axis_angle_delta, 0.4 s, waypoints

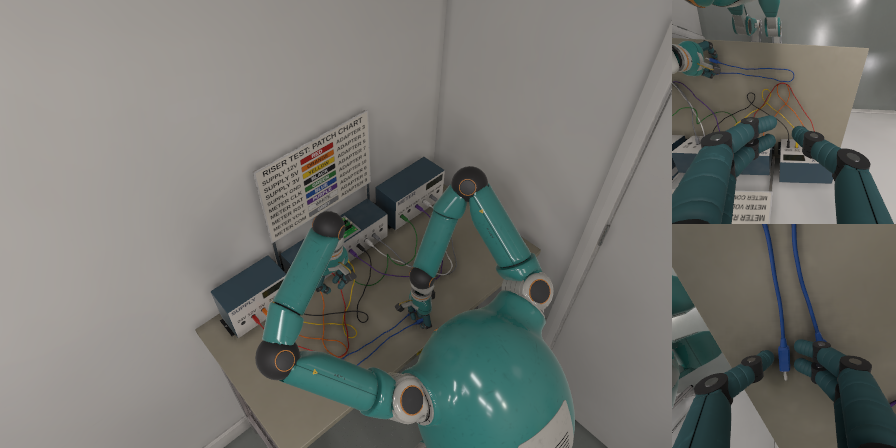R 301 -76 866, 0 -2 -100, 96 -26 0, 21, tips 0 -20 145, 12 19 146, -12 19 147. L 371 186 1222, 6 1 -100, 0 100 1, 16, tips 0 17 145, 12 -16 146, -12 -17 147. Base. Camera -299 598 2305, 57 -37 -74, -62 -78 -8

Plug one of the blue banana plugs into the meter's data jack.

right position: 0.0 0.0 -0.4; rotation: -0.97 0.20 0.12 0.2; gripper: 0.9; thumb: 0.0 0.5 0.0; index: 0.0 -0.7 0.0; middle: 0.0 -0.8 0.0
left position: 0.0 0.0 0.0; thumb: 0.0 0.0 0.0; index: 0.0 0.0 0.0; middle: 0.0 0.0 -0.1
